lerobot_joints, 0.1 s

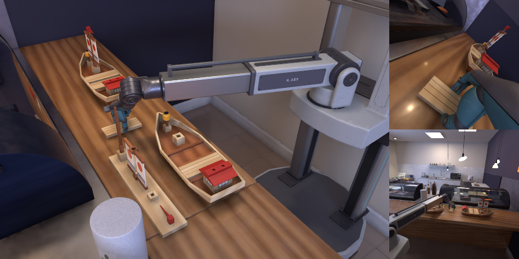R joints 22 91 279 -35 -79 74, 764 -394 24, 0 0 -100, -5 -100 0, 51, tips 15 12 123, 24 78 123, 6 78 123, -8 29 69, -17 30 60. Torso joints 554. Base. Camera 1161 624 787, -47 -65 -60, -81 59 0
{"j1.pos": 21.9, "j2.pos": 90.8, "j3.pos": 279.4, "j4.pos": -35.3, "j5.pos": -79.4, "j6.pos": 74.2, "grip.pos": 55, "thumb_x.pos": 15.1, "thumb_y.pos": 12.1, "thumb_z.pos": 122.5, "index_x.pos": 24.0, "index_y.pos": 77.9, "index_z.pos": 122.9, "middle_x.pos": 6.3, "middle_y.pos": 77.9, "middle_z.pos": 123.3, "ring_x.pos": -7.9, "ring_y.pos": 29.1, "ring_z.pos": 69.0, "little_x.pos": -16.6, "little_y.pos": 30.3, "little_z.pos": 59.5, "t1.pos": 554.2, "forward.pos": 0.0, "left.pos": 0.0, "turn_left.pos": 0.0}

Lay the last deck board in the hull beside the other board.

{"j1.pos": 21.9, "j2.pos": 93.3, "j3.pos": 281.2, "j4.pos": -35.0, "j5.pos": -81.4, "j6.pos": 72.7, "grip.pos": 39, "thumb_x.pos": 15.1, "thumb_y.pos": 29.1, "thumb_z.pos": 119.5, "index_x.pos": 22.4, "index_y.pos": 68.7, "index_z.pos": 122.0, "middle_x.pos": 6.3, "middle_y.pos": 67.9, "middle_z.pos": 121.3, "ring_x.pos": -7.9, "ring_y.pos": 28.1, "ring_z.pos": 65.0, "little_x.pos": -16.3, "little_y.pos": 30.4, "little_z.pos": 57.6, "t1.pos": 554.3, "forward.pos": 0.0, "left.pos": 0.0, "turn_left.pos": 0.0}
